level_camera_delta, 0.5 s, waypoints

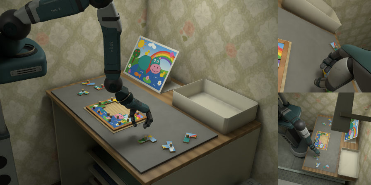R 20 785 1231, 1 100 1, 100 -1 1, 27, tips 15 26 125, 21 68 126, 4 68 125. Camera 850, 1 45 89, 100 -2 0

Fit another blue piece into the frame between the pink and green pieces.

R522510451499509501500t500500500i500501500m500500499
